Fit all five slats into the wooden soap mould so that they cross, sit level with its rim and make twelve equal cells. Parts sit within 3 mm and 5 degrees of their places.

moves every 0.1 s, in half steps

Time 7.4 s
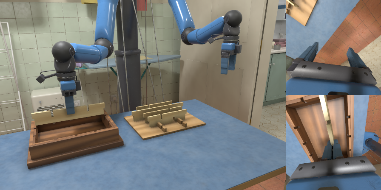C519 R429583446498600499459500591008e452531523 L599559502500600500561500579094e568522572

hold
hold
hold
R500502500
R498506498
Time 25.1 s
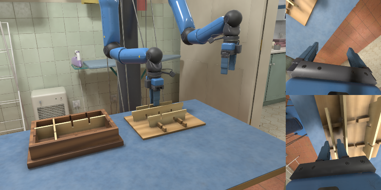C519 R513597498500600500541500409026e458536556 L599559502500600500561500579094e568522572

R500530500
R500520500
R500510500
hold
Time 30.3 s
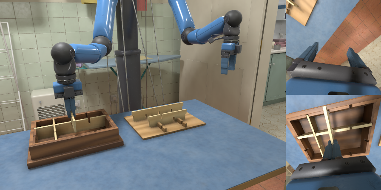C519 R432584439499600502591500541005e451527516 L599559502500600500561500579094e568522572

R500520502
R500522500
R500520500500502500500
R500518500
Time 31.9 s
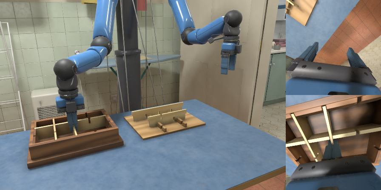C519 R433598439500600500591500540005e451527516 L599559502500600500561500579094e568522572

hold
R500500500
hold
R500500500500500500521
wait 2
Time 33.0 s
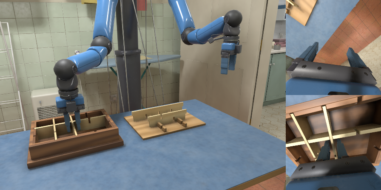C519 R433598439500600500591500541026e451527516 L599559502500600500561500579094e568522572

R500476500
R502458502500502500500
R509448505500504500500
R525460509500512500500
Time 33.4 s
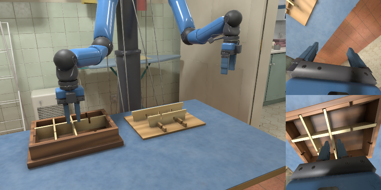C519 R434588440500600500593500538026e452528517 L599559502500600500561500579094e568522572

R544480514500522500500
R561492520502528500500
R570498523502532498500
R574500524500536498500
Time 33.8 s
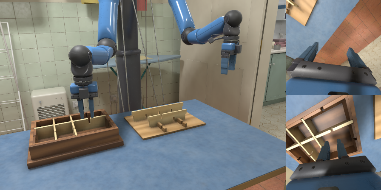C519 R448587444500600500599500516026e456531523 L599559502500600500561500579094e568522572

R574500524500536500500
R574500524500536500500
R574500524500536500500
R576500522500536498500
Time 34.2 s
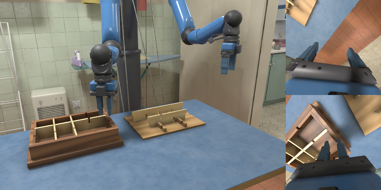C519 R465587449499600500599501488026e461533529 L599559502500600500561500579094e568522572

R574500524500536498500
R574498524500536500500
R574500524502536500500
R574500522500536498500
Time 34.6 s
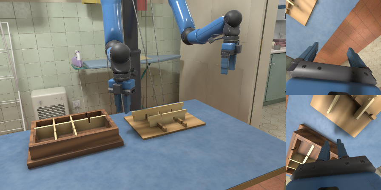C519 R481587455499600500592501461026e465534532 L599559502500600500561500579094e568522572

R574500522500536498500
R574500524500536498500
R574500524500536500500
R574500524500536500500
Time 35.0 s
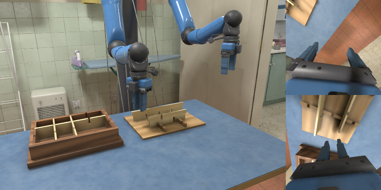C519 R498587460499600500578501437026e468534534 L599559502500600500561500579094e568522572

R574498524500536498500
R576498524500536498500
R574500522500536498500
R572500522502536498500
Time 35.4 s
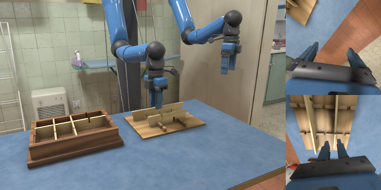C519 R515587465500600500557500418026e472533534 L599559502500600500561500579094e568522572

R568502523502534500500
R555506517500526500500
R538510511500518498500
R519508505500510498500
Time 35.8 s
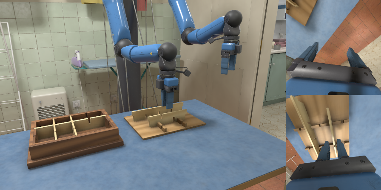C519 R526589469500600500541500409026e477532532 L599559502500600500561500579094e568522572

R505504503
R500502502
hold
hold
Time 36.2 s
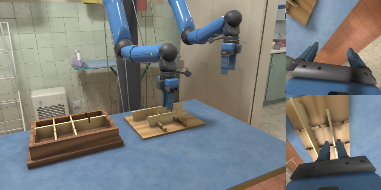C519 R526589469500600500541500409026e477532532 L599559502500600500561500579094e568522572

R500510500
R500522500
R500532500
R500536500
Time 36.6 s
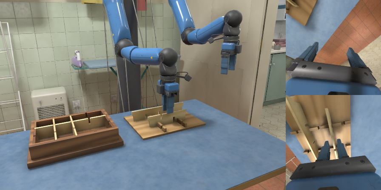C519 R526595469500600500541500409026e477532532 L599559502500600500561500579094e568522572

R500534500
R500528500
R500518500
R500510502
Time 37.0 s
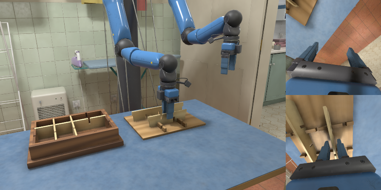C519 R526600469500600500541500409026e477532532 L599559502500600500561500579094e568522572

R500504500
hold
hold
R500500502500500500474
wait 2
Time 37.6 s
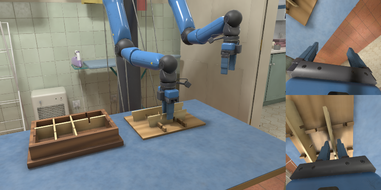C519 R526601469500600500541500409026e477532532 L599559502500600500561500579094e568522572

hold
hold
hold
hold
hold
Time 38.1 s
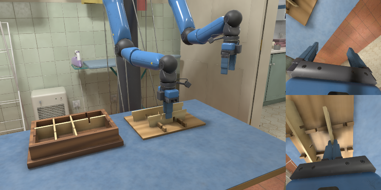C519 R526601469500600500541500409005e477532532 L599559502500600500561500579094e568522572

R500488500
R500472500
R500448500
R498428500
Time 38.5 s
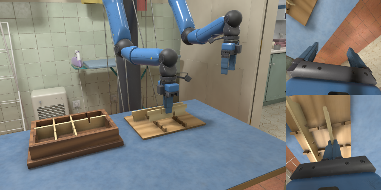C519 R526592469500600500541500409005e477532532 L599559502500600500561500579094e568522572

R490428497500494500500
R479440495500488502500
R462466489502480502500
R447488483502470500500
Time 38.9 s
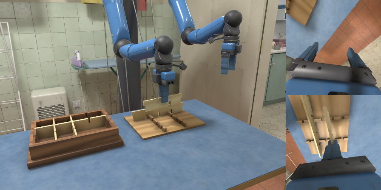C519 R520582467500600500552500415005e476532532 L599559502500600500561500579094e568522572

R439498482500464500500
R435500483500462502500
R433500481500462502500
R433500481500464500500
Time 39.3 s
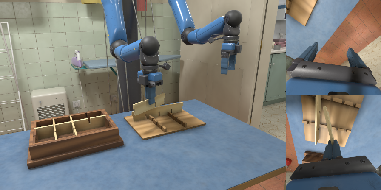C519 R505582463500600501574501433005e471533533 L599559502500600500561500579094e568522572

R435500481500464500500
R435498481500462502500
R435498481500462502500
R435500481500462500500
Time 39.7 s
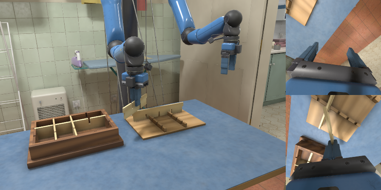C519 R491582458500600501590501457005e467534533 L599559502500600500561500579094e568522572

R435500483500462500500
R435498483500462500500
R435498481502462502500
R435500481502462502500
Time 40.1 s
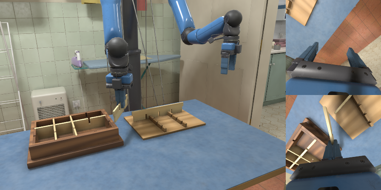C519 R476582454500600502599501485005e464533532 L599559502500600500561500579094e568522572

R435500481500464500500
R435500481500464500500
R435498481500462500500
R435498481500462500500
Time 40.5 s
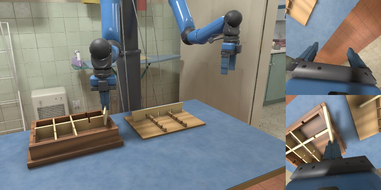C519 R461582450500600502599500514005e461533528 L599559502500600500561500579094e568522572

R435500483500462502500
R439500482500464502500
R452502487500472500500
R464506491500480500500
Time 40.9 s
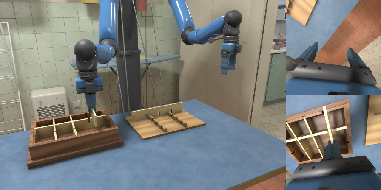C519 R449582446499600502593500538005e458531524 L599559502500600500561500579094e568522572

R479506495500488500500
hold
R500500500
hold
hold
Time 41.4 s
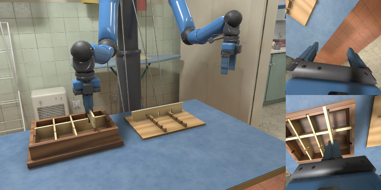C519 R448583445499600502591500541005e457531523 L599559502500600500561500579094e568522572

R500504502
R501508504
R501514504
R500518502
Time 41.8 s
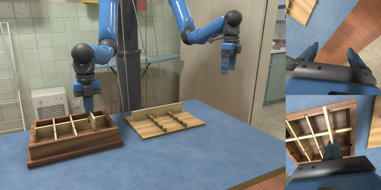C519 R448586446499600503591500541005e457531524 L599559502500600500561500579094e568522572

R500520502
R500522500
R500518500
R500514500
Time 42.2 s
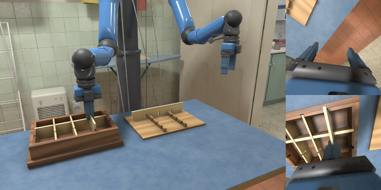C519 R448590446499600503591500541005e457531524 L599559502500600500561500579094e568522572

R500510498
R501506496
R502504498
R500508500
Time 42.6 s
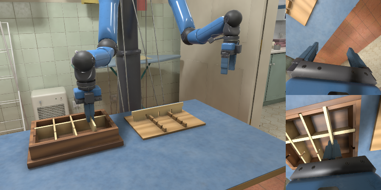C519 R448592446499600502591500541005e457531524 L599559502500600500561500579094e568522572

R500514502498500500500
R500518502
R500520502498500498500
R500518502498500498500
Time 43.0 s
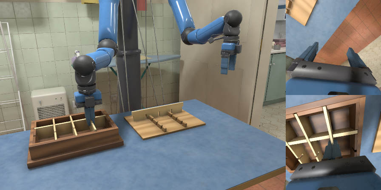C519 R448596446500600501591500541005e457531524 L599559502500600500561500579094e568522572

R498514502
R500508500
R500504500
hold
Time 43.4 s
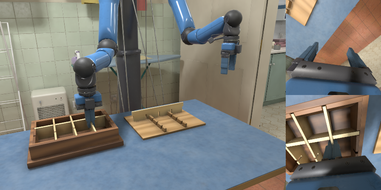C519 R448598446500600500591500541005e457531525 L599559502500600500561500579094e568522572

R500500502500500500500
hold
hold
R500500500500500500521
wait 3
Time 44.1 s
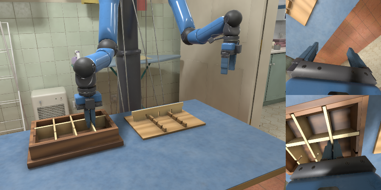C519 R448598446500600500591500541016e457531525 L599559502500600500561500579094e568522572

R500500500
hold
hold
R500490500
R500476502
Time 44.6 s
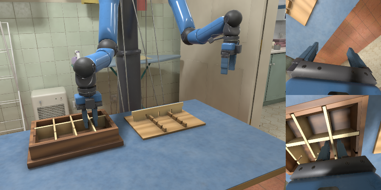C519 R448597446500600500591500541026e457531525 L599559502500600500561500579094e568522572

R502458502500502500500
R507446505500504500500
R520460513500512500500
R536480523500522500500
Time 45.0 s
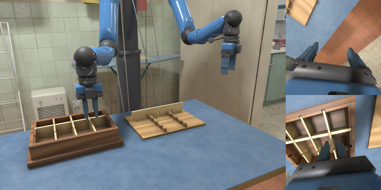C519 R450588447500600500593500536026e458532527 L599559502500600500561500579094e568522572

R551492529500528500500
R559498534500534500500
R562500536502536500500
R562500536502536498500
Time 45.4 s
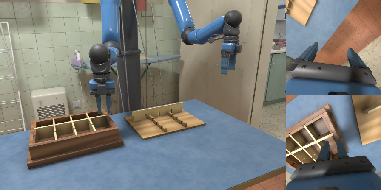C519 R462587455499600500599501512026e461534534 L599559502500600500561500579094e568522572

R562500536500536498500
R562500536500536500500
R562500536500536500500
R562500536500536498500
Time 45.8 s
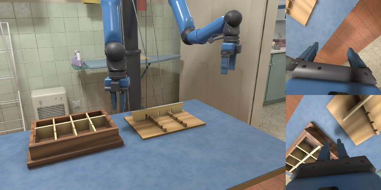C519 R476587463499600500599501484026e463535541 L599559502500600500561500579094e568522572

R562500536500536498500
R562500538500536500500
R562500536500536500500
R562500536502536498500
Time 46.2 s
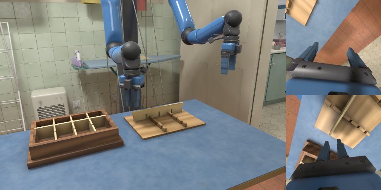C519 R490587471499600500590501457026e463536546 L599559502500600500561500579094e568522572

R562500536502536498500
R562500536500536498500
R562500536500536498500
R562500536500536500500
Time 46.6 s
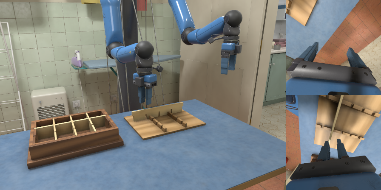C519 R504587479500600500575500434026e464536548 L599559502500600500561500579094e568522572

R560500536500536500500
R560498536500536498500
R561500534500536498500
R557502532502534498500
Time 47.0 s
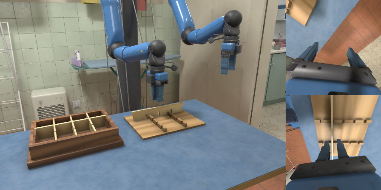C519 R517587487499600499554500416026e466536548 L599559502500600500561500579094e568522572

R544506526502526498500
R531510520500518500500
R518508510500510500500
R506504503
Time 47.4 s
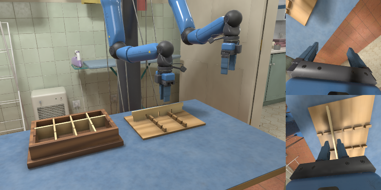C519 R525589491499600500541500409026e468536547 L599559502500600500561500579094e568522572

R500502500
hold
hold
hold
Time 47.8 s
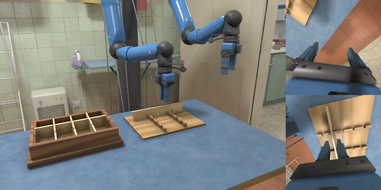C519 R525589491500600500541500409026e468536547 L599559502500600500561500579094e568522572

R500510502
R500522502
R500532502
R500538500
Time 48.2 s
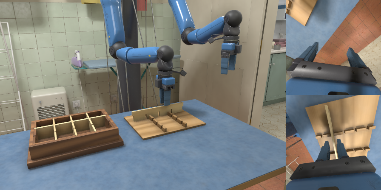C519 R525595492500600500541500409026e467536547 L599559502500600500561500579094e568522572

R500534500
R500528500
R500520500
R500510500
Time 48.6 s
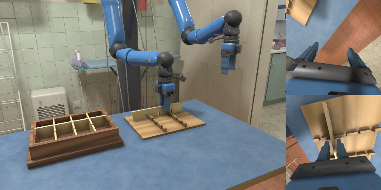C519 R525601492500600500541500409026e468536547 L599559502500600500561500579094e568522572

R500504500
hold
hold
R498498500500500500474
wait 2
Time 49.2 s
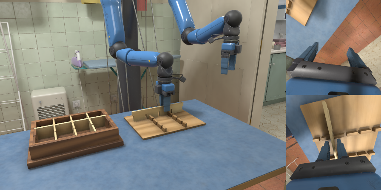C519 R525601492500600500541500409026e468536547 L599559502500600500561500579094e568522572

hold
hold
hold
hold
hold
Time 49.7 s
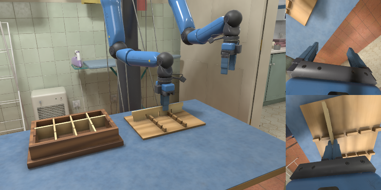C519 R525601492500600500541500409005e468536547 L599559502500600500561500579094e568522572

R500490500
R500474500
R500450502
R498430500
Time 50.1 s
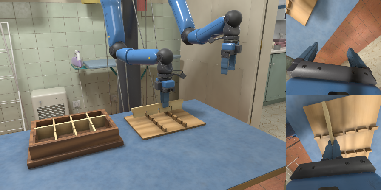C519 R525595492500600500541500409005e467536547 L599559502500600500561500579094e568522572

R489428493
R478438485
R455464470
R433486455
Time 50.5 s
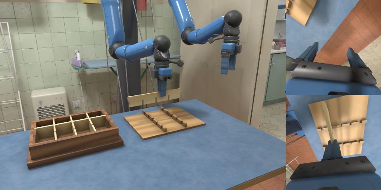C519 R519582488500600500541500409005e467536547 L599559502500600500561500579094e568522572

R420498445
R415500441500500500500
R413500442
R413500442
